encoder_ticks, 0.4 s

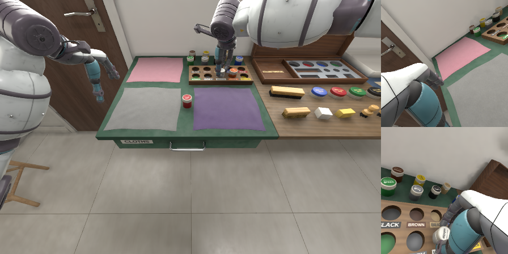R joints 139 32 -109 92 -117 77 -86, 893 -136 857, 0 0 -100, 87 -49 0, 29, tips 21 28 153, 30 77 154, 6 77 154. L joints 71 47 -12 123 46 -103 32, 697 321 896, 0 0 -100, -100 0 0, 119, tips 21 13 152, 30 -130 154, 6 -130 154. Torso joints 276. Base. Camera 253 1 1218, 62 1 -79, 2 -100 0
3634,2417,804,3094,718,2929,1073,29,21,28,153,30,77,154,6,77,154,2861,2578,1907,3451,2572,879,2416,119,21,13,152,30,-130,154,6,-130,154,276,0,0,2048

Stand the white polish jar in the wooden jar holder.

3634,2417,805,3094,719,2930,1072,34,21,25,153,30,80,154,6,80,154,2861,2578,1907,3451,2572,879,2416,119,21,13,152,30,-130,154,6,-130,154,276,0,0,2048
